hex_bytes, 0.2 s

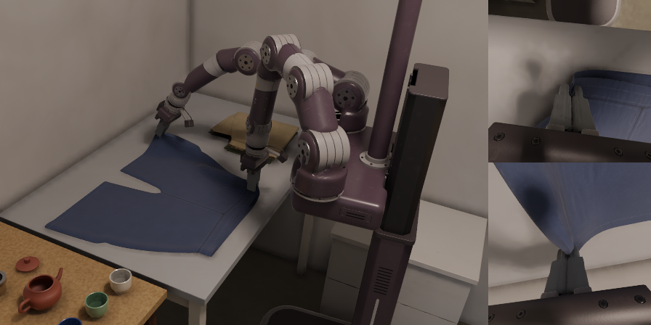R -245 915 1718, -39 89 22, -48 0 -88, 5. L 87 944 1439, -1 100 1, -51 0 -86, 6. Base. Camera 1767, 3 51 86, 100 -6 0

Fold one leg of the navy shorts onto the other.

7F48696D581B7F783BEF77FB8387727FE80A836FFF800800800
